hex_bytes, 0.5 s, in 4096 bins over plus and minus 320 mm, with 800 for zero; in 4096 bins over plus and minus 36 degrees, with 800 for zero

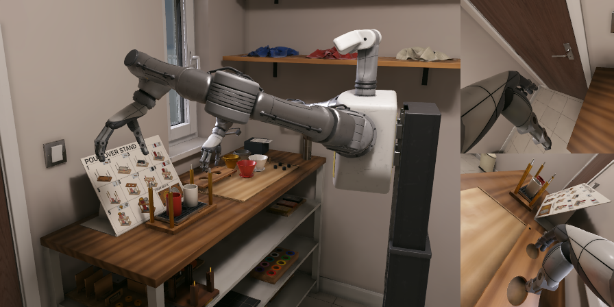R -93 625 1988, -8 99 6, -57 1 -82, 77, tips 11 4 134, 26 97 136, 7 98 136, -11 43 71. L -303 334 1193, 0 100 0, 90 0 43, 104, tips 9 10 133, 25 -112 135, 7 -113 135, -11 -113 131. Base. Camera 1564, 0 27 96, 100 1 0

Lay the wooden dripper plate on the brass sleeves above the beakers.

80180E89B800800800417800800800800800800800800800800800800800800800800800800000800800800800800800800800800800800800800800800
